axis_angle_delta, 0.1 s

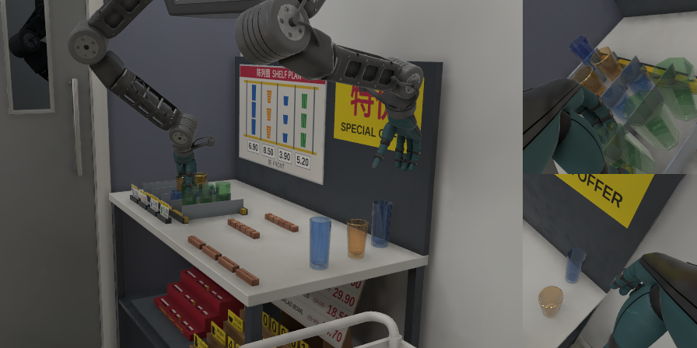R 194 -284 270, -13 20 -97, 99 -2 -14, 96, tips 15 -12 123, 21 106 124, 4 106 125, -13 107 122. L 221 421 99, 0 0 -100, -67 -74 0, 47, tips 15 -14 124, 24 -76 125, 7 -76 125, -10 -43 55. Base. Camera -1003 -910 519, 75 63 -20, 65 -76 1

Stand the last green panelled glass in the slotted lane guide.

left position: 0.0 0.0 -0.1; rotation: 0.56 -0.23 -0.80 0.1; gripper: 3.2; thumb: 0.1 -1.8 -0.3; index: -0.1 0.9 -0.2; middle: 0.0 0.9 -0.2; ring: 0.0 0.1 0.1
base: 0.0 0.0 0.0
